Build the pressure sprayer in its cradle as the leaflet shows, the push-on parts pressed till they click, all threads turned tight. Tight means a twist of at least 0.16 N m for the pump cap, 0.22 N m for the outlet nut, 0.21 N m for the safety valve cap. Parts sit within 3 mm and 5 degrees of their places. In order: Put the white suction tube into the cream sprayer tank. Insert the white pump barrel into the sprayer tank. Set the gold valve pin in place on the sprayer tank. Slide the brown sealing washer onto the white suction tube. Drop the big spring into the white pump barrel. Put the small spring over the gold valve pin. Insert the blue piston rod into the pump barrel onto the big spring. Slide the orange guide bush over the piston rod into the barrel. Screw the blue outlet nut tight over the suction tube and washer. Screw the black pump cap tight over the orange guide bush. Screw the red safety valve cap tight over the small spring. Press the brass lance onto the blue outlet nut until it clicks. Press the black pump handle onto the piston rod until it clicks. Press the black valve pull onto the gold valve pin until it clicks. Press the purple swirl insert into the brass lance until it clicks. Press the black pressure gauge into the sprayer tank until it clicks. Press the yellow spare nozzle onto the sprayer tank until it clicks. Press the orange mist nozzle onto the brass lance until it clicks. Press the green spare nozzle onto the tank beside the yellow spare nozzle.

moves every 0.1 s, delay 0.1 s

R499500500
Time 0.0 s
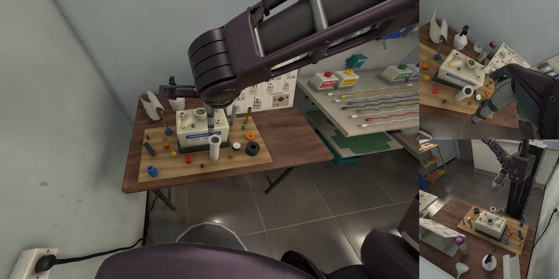C553 R497565317500600500513500599081t513490603i518589604m503590605r489590602l476588586e554493279

hold
Ri501500500r500491501l500498501
Rm501500500r500464495l502480506
Ri502500500m502500500r502446473l505455497
Rr502457456l506449473
Rl503468461
Rl502490471
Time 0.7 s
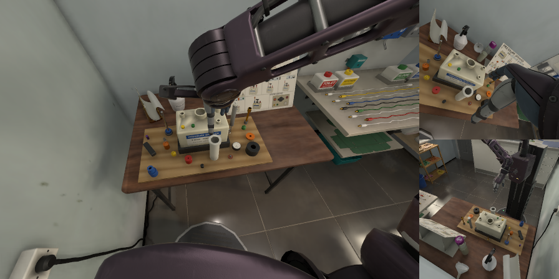C553 R497565317500600500513500599081t513490603i520589604m505590605r491534569l482535573e554493279

Rl500500486
Rr500500496l501500495
Rr500500498l500500498 B502501505
Rr500500498l500500499 B507505519
Rr500500499l500500499 B513510538
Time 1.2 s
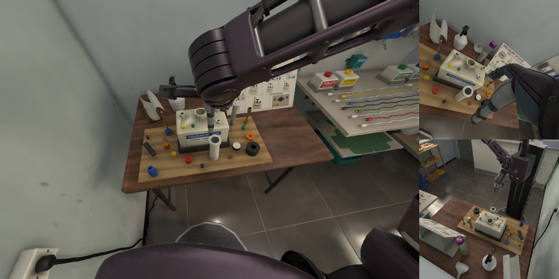C553 R497565317500600500513500599081t513489603i520589604m505590605r491533557l482533551e553493281

R497501502 B518515554
B521518563
Rr500501499 B522519566
B521518562
B517514551
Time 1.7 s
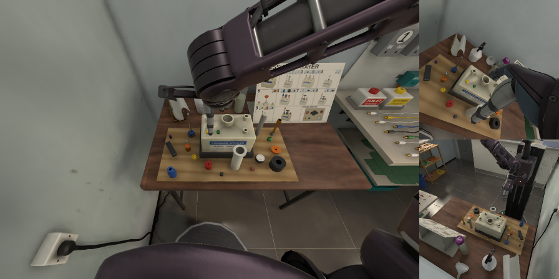C553 R496565317500600500513500599081t513489603i520589604m505590605r491533556l482533550e554493279

B512510536
B505504517
hold
hold
hold
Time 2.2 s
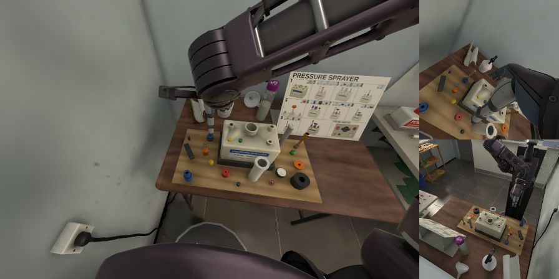C553 R497565316500600500513500599081t513489603i520589604m505590605r491534556l482533550e555493278

hold
hold
hold
hold
R517503506500501500500t500504501i500495501m500495500
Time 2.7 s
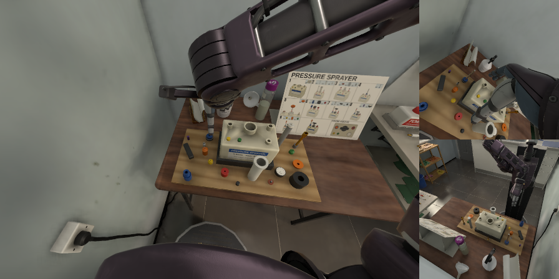C553 R497565317500600500513500599081t513489603i520589604m505590605r491534556l482533550e554493279

R535506514500502500500t500512501i500485501m500488500
R550510520500503500500t500511501m500488500
R555510522500503500500t500513500i500489500m500488500e544517491
R555510522500503500500t500511500i500489500m500488500e542518488
R555510522500503499500t500512500i500495500m500489500e540519486
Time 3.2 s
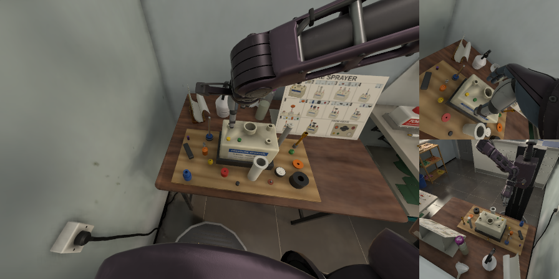C553 R516569324499600500516500599057t513504605i520573605m505575605r491534556l482533550e572500276

R554510522500503499500t500506500i500496500m500495500e541527488
R554510523500503499500t500504500i500497500m500496500e540532489
R555510523501503500500t500505499i500496499m500497499e538536488
R556510523501504500500t501523495i499487498m500488497r500500498l500501498e534535487
R555510522t500508499i500496499m500496499r500500499l501500500e528530486
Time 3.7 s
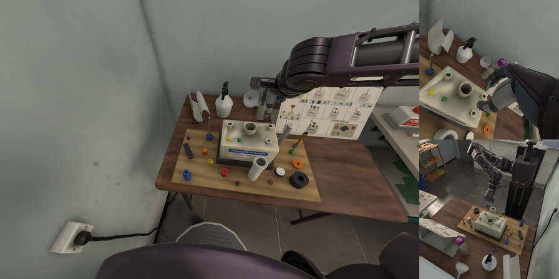C553 R543574335499600500521500598037t513515604i520564605m505565605r491534555l482533550e591515270

R554510522500503499500t500495501i500503501m500503501r500500501l500500501e523530489
R553513521500503499500r500500501l500500501
R553517521500504499500
R546527519501504499500
R537538515e508528502
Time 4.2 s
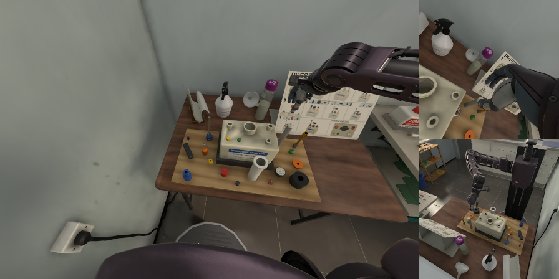C553 R566579345500600499526501597037t513515604i520565606m505565605r491534556l482533550e598525266

R523544509501503500500t500499500e506529504
R513542505
R504526501500502500500
R500510500
hold
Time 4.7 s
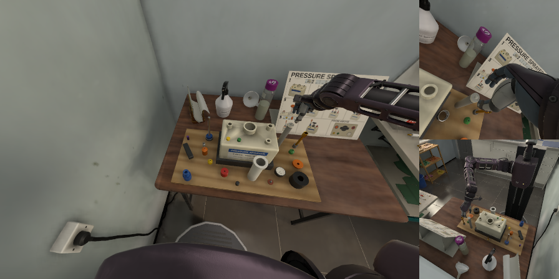C553 R578597350500600500530500596039t513514605i520565606m505565605r491534556l482533550e600536268

R498499499
hold
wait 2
R498498499
hold
R498499499
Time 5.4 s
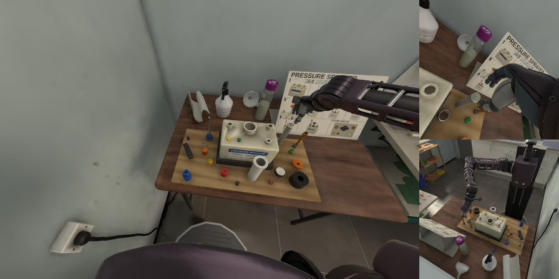C553 R578597350500600500530500595039t513514605i520565606m505565605r491534556l482533550e600536268

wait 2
R500511499
R500523498501500499500
R501530499
R500526499
R499516500
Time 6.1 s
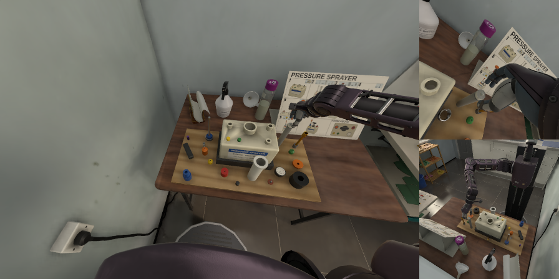C553 R578605349500600500530500595039t513514605i520565606m505565605r491534556l482533550e600539269

hold
hold
R499499499
hold
Rt500505500i500494500m500495500
R500499499
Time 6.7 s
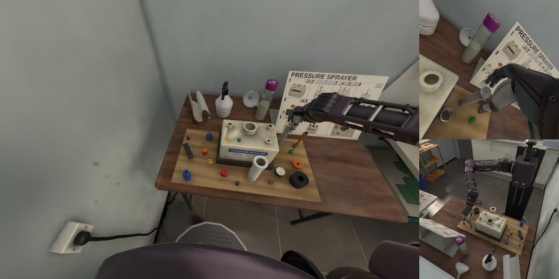C553 R578609349500600500530499595037t513514605i520564606m505564605r491534556l482533550e600541270

R500499498499500501500t500505500i500494500m500495500
Rt500504500i500494500m500495500
R499499499t500504500i500494500m500495500
Rt500504500i500494500m500495500
Rt500505500i500493500m500495500
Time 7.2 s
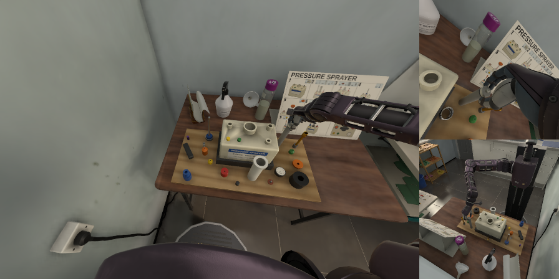C553 R578609349499600499530501595022t513521605i520555606m505557605r491534556l482533550e600541269

Rt500505500i500498499m500495500
Rt500500499i500499499m500495500
Rm500495500
R499492499t500506499i499495499m500499499
R499479499t501514497i499492498m500497498r500500498l501500499e501490496
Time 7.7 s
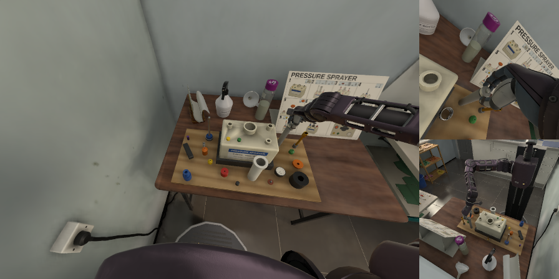C553 R578609349499600499530501595019t513521604i520554606m505551606r491534556l482533550e600541269

R498468499t501516496i499491498m500496497l501500498e501484494
R498463499m500495497r500500497e501483493
R499463499m500494497l501500498e501485493
R500463500i498490497r500500498l500500498
R500464500t502514496r500500498l500500498
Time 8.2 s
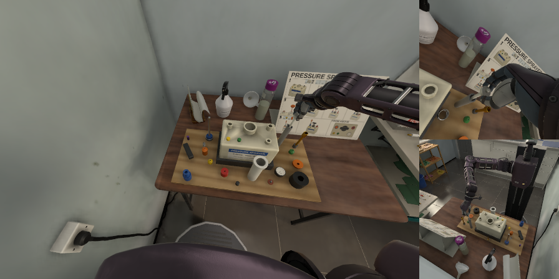C553 R578594349499600500530500595016t512524604i521553606m505551605r492534553l483533547e601535267

R499463500t503515496r500500498l500500498
R498462499r500500498
R498461499t503516496r500500498l500501498
R495458499500499499500r500500498e496483497
R489454500t503516495i498489496m499493497r500501498l500501498e493479499
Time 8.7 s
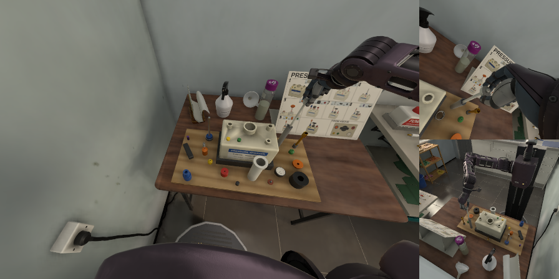C553 R578574349500600500530500595016t512524605i521553606m506551605r492534549l482534544e600528265

R475459500t503517495e489478505
R458473499500500500500r500501499l500501499e485481512
R447488499r500501499e482484517
R442496499t503518494m500494498e479485520
R441499499t503519494i498488496r500501499e476485522
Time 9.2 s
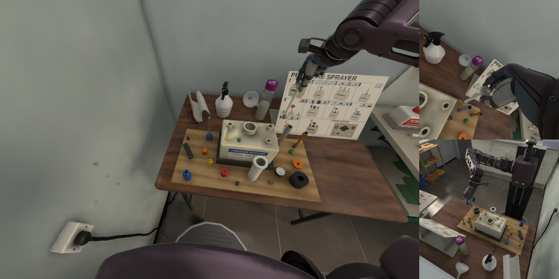C553 R559562349500600500529500596015t513524605i521553606m505550604r492535547l482535543e592518271

R441500499e472485523
R441499499i497488496e466479521
R441499499e463478520
R441499498e461481520
R442501498e457481518
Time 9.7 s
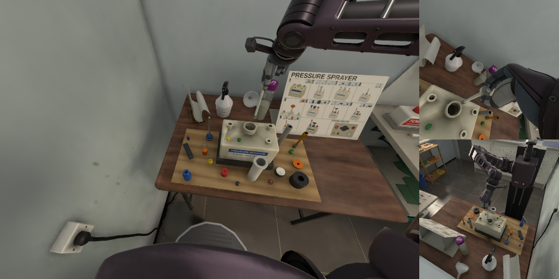C553 R535562349500600500529500596015t513524605i520553606m505550605r492536547l482535543e580511279

R449505499e460485515
R461510499e470493513
R476512499e483501510
R489508499
hold
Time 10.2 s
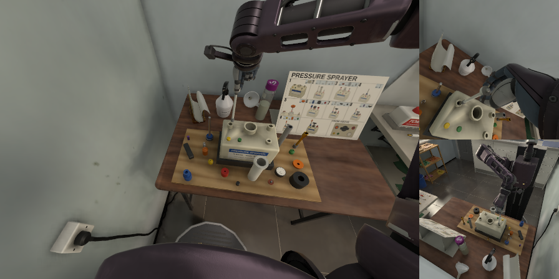C553 R516566349500600500529500596015t513524605i520553606m505550605r492536547l482535543e564506287

hold
hold
R500500499499500502500
R500501500498500503500
R500503500498500503500
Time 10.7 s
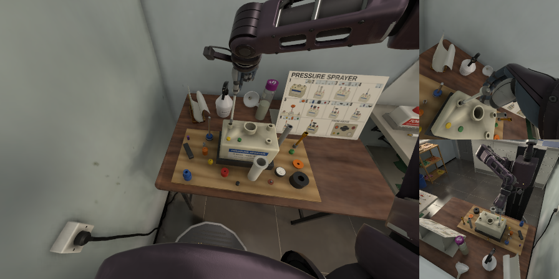C553 R516566348498600499529502596015t513524605i520553606m505550605r492536547l482535543e563506287

R499505500
R499506499
R499506499
R499506499
R498506499
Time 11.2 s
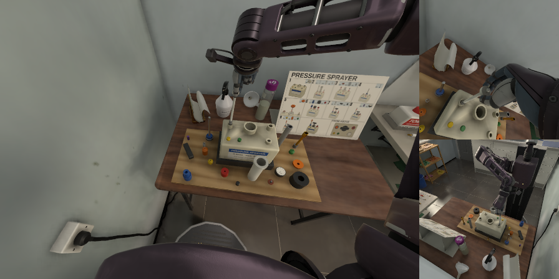C553 R516569349496600498529503596015t513524605i520553606m505550605r492536547l482535543e565508288

R498506499
R498506499
hold
hold
hold
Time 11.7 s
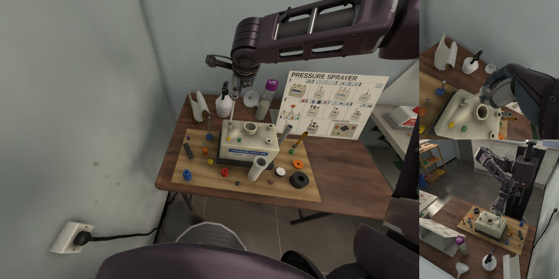C553 R516571349496600498529503596015t513524605i520553606m505550605r492536547l482535543e565509289

R499504499500501501500
R499511499500501502500
R499523499
R499533499e499513509
R499541500t502519494e497517512
R499544499e497520513
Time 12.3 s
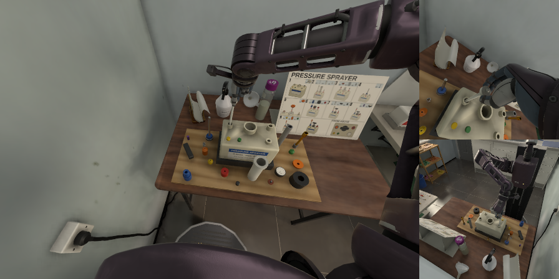C553 R516581349495600498530504595015t513524605i520553606m505550605r492536547l482535543e565514292

R499544499501500500500e497523513
R499543499e498524512
R499537499e496522511
R499529499
R499517499
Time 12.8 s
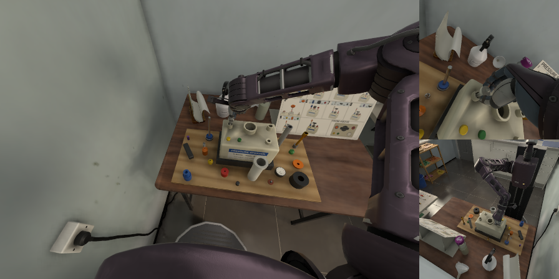C553 R516601349495600498530503595015t512524605i520553606m505550605r492536547l482535543e563525297

hold
hold
R499500500t501514496i499490497m500496499
R499500500500501500500t500505499i500497499m500498500
Rt500499500i500501500m500501500
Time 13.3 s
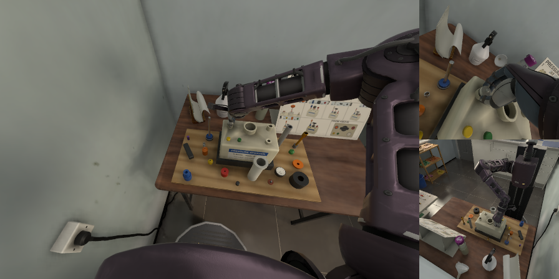C553 R516604349495600499530503595015t512524605i521553606m505550604r492536547l482535543e563526298

Rt500497500i499504500m500503500
Rt500496500i499506500m500506500
R500497499500499500500t500485499i499517499m500519500r500500503l501498502
R501485497500496500500t500478499i500524499m500526500r500499503l500499502
R502474493500492499500i500519499m500521500r500498506l500499505
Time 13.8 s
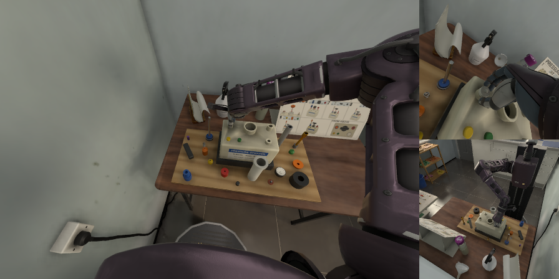C553 R516604349495600499530503595038t512513605i520565606m505563605r492535548l482534544e564525297

R506474485501487499500t500490500i500509500r500500504l500500503
R511484477501482499500i500502500m500504500r500500503
R515493472501480500500r500500502l500500501e539503477
R516497471500479499500l500500501e540506476
R516499471500479499500r500500502l500500501e539508474
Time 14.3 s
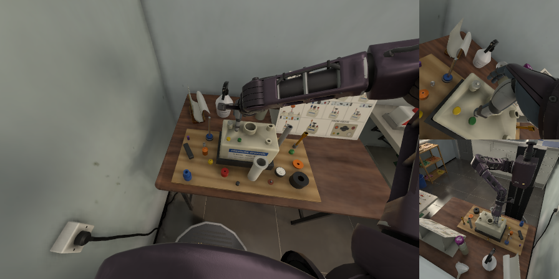C553 R521595340496600499505501600067t512499605i520579605m505579605r492534554l482534548e579522288

R515499472501479499500l501499502e536511473
R515500471501479499500r500500501e536513470
R515500471500479499500l500500501e534514469
R515500471500479499500l500500501e532515467
R515499471500479500500e530517465
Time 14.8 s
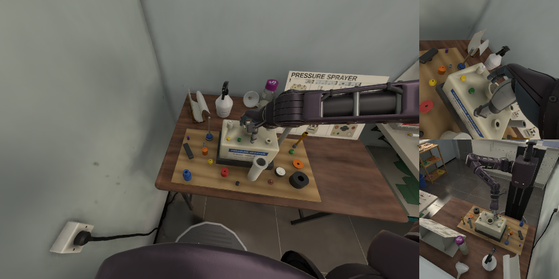C553 R529595326498600499470501595068t512499605i520579605m505579605r492534555l482533550e595528274

R515500471501479499500e529517463
R515500471501479499500e525518463
R515504472500479499500e521519465
R514508475500479499500e517518468
R511517480501479499500e511518477
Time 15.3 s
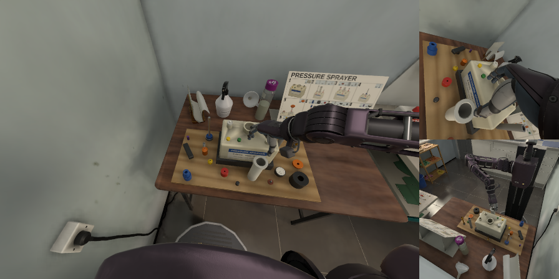C553 R537596313499600500439500580068t512499605i520579605m505579605r492534555l482533550e606537257

R507522486501481499500e507518486
R503517493500487499500e504513494
R500508498e501505500
Re500501501
hold
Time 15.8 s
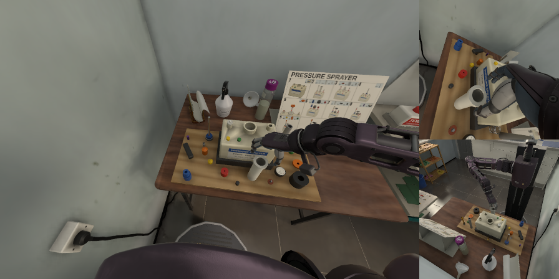C553 R539603308500600500423500564068t512499605i520579605m505579605r492534555l482533550e608542254

hold
R499510500
R498521501
R498527501
R499524500
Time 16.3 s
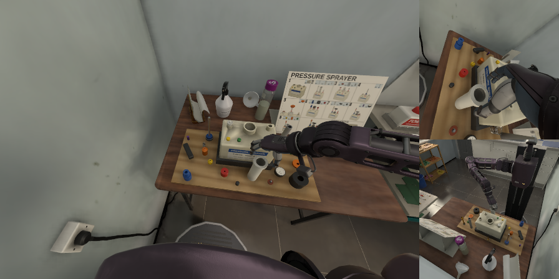C553 R539608309500600500424500564068t512499605i520579605m505579605r492534555l482533550e607544256

R499515499
R499506499
hold
hold
R499499501t500504500i500495500m500494501
R499498501500499500500
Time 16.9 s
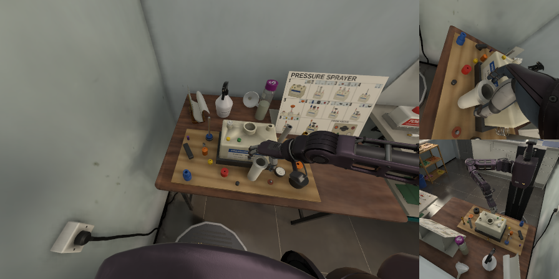C553 R539613308500600500424500564068t512499605i520579605m505579605r492534555l482533550e607546257

Rt500504500i500495500
Rt500504500i500495500m500495500
Rt500504500i500495500m500495500
Rt500504500i500495500m500495500
Rt500504500i500495500m501495500
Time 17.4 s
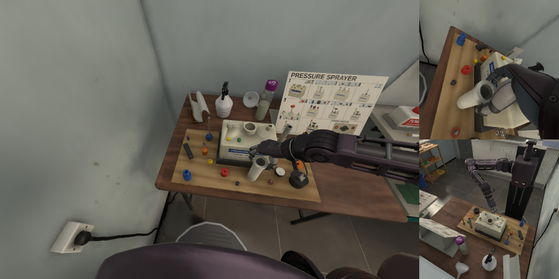C553 R539613309500600500423500564053t512505605i520571605m505571606r492534555l482533550e607546257

Rt500504500i500495500m501494500
Rt500504500i500495500m500494500
Rt500501500i500499500m500499499
Rt501509499i500497499m500497498r500500499l500500499
R499498500t501518498i499493499m500493498r500500497l500500498
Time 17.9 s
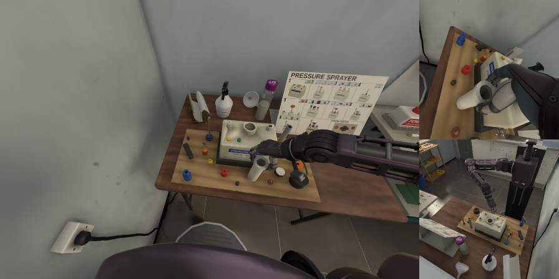C553 R539613309500600500423500564046t512507605i520566605m505566606r492534555l482533550e607546257

R499490500t501523497i499490499m500490498l501500498
R499479500t501521497i499490499l501500498
R498465499t501522496i499488498m499488497r500500498l501500498
R498454499r500500498l500500498e501481490
R498446501500503500500t502522496r499500498l500500498
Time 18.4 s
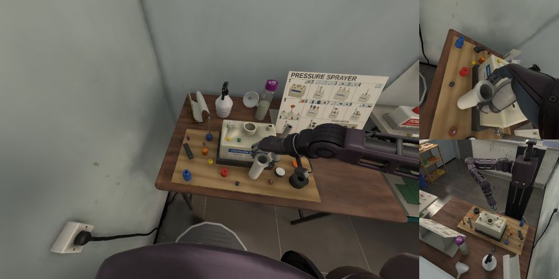C553 R539603309500600500423500564043t512510605i520566605m505565605r492534552l483533547e607541254

R498444503499507500500i499488498m500488497r499500498l500500498
R498445509499512500500
R497448518500516500500r500501498l500500498
R495453529500518500500e487471516
R493459538500519500500e482469524
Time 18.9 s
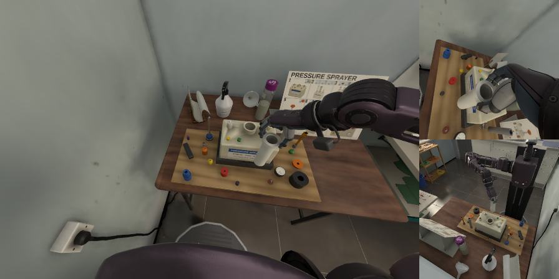C553 R539580312500600500433500574043t513510605i520566605m505565605r491534549l482533545e606533253

R492468545500519500500t501522496m500489497r500501498l500501499e478471529
R492475550500519500500e475476532
R492483553500518499500e472480534
R492491552501518499500e471485534
R494507539501515499500e478494527
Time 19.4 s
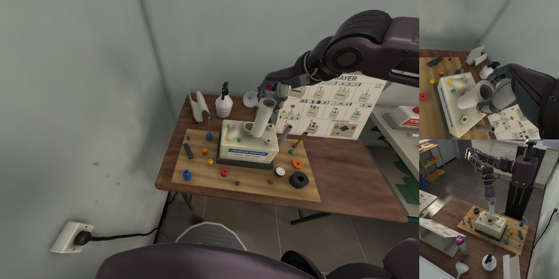C553 R535564336500600499461501592043t512510605i520566605m505565605r492536547l482534543e592518271

R496518524501512500500e487501518
R499517510501507500500
R499508502
hold
hold
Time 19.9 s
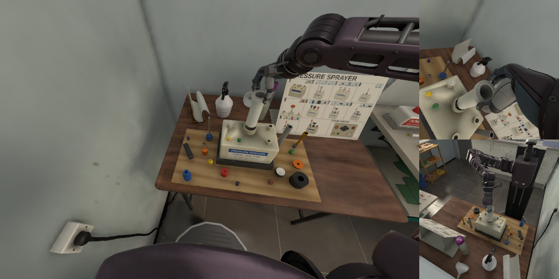C553 R534569345500600500475500597043t512510605i520566605m505565605r492536547l482534543e589518275

hold
R499500499500501500500
R500502499
R501504499
R500505499
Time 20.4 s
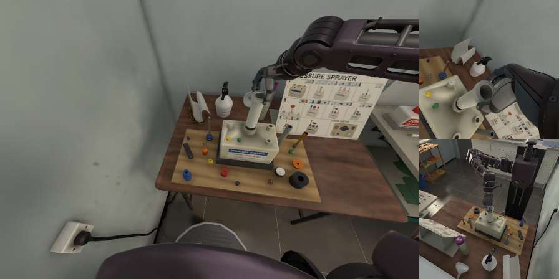C553 R535570345500600500476500597043t512510605i520566605m505565605r492536547l482534543e589519275

R499505500
R499505500
R499505499
R499505499
R499505499
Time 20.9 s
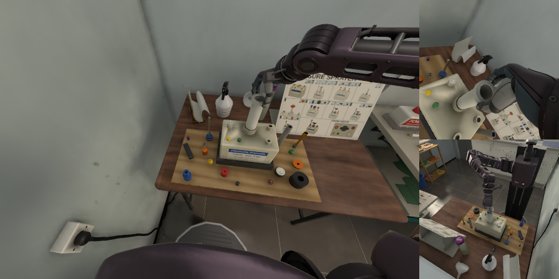C553 R535573345500600500476500597043t512510605i520566605m505565605r492536547l482534543e589520276

R499504499
R499503499
hold
hold
hold
R498504499501500500500
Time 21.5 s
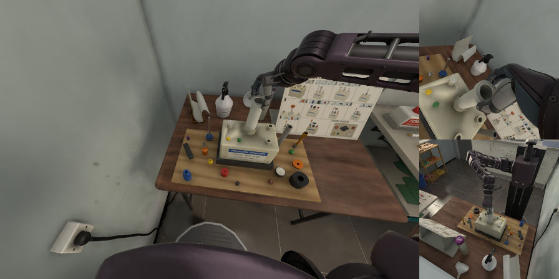C553 R535574345500600500476500597043t512510605i520566605m505565605r492536547l482534543e590521276

R498511499502500500500
R498521499
R499529500
R499535500e500514507
R499538500
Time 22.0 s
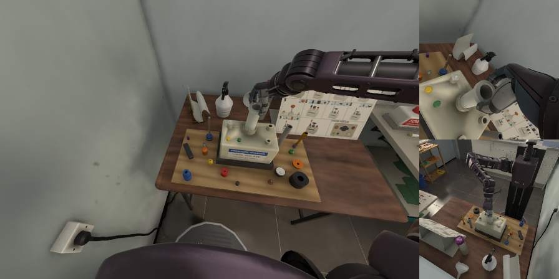C553 R535585345500600501476499597043t512510604i520565605m505565605r492536547l482534543e590526278

R498539499
R498538499
R499533499
R499525500
R499514500
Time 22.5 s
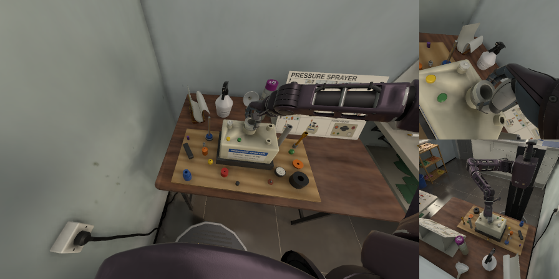C553 R535601345500600501476499597043t512510604i520565605m505565605r492536547l482534543e590533281

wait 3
Rt500512499i499494499m500494499
Rt500499500i500499500m500499500
Rt500498500i500502500m500502500
Rt500496500i500504500m500504500
Rt500493500i500511500m500512500r500500501l500500501
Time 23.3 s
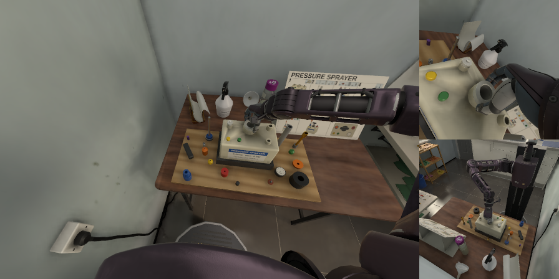C553 R535603345500600501476499597047t512507604i520567605m505566606r492536547l482534543e590535282

R499497499i500509500r500498503
R500481501500497500500t501497500m500506500r500499505l500499504e500486496
R503465506500493500500t501501500r500499503
R511460521500488499500
R519468536500484499500r500500502
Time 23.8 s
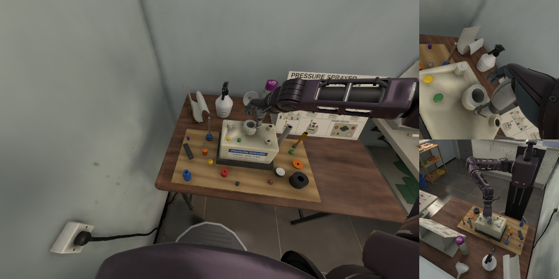C553 R536593348500600501468499595062t513502605i520576605m505576606r492534551l482533547e590530280

R525481548500482500500l501500501
R527493552500481500500
R525506546500482500500r500500502l501500501
R519513536500485499500l500500501
R511511520500491499500r500500502l500500502
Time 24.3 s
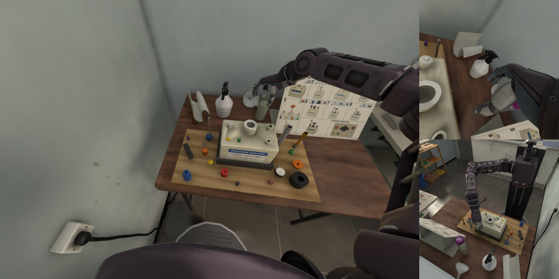C553 R547590368499600500444500583061t513502605i520576605m505576606r492534554l482533548e585536286

R504504508
hold
hold
hold
Rm500499499
Rt500497500i498504500m499488496
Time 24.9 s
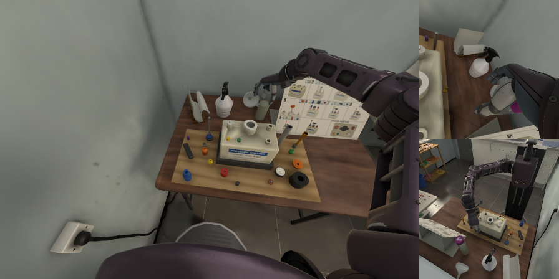C553 R549592372500600500440500580061t513502605i520576605m505576606r492534555l482533550e582541291

Rt500492500i495509500m499470484
Rt500489499i494511499m500465469
Rt500490498i495508498m501475466
hold
hold
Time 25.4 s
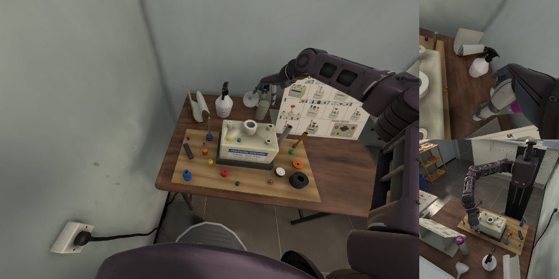C553 R549592372500600500440500580059t513491603i514587604m505538571r492534555l482533550e582541291

Rt500499500m500499494
hold
hold
B499497504
B498490517
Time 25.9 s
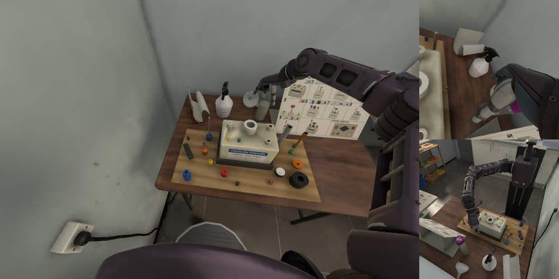C553 R549592372500600500440500580059t513489603i513586605m505536563r492534555l482533550e582541291

B498479535
B497468551
B496461562
R501500499 B496458568
B497458569
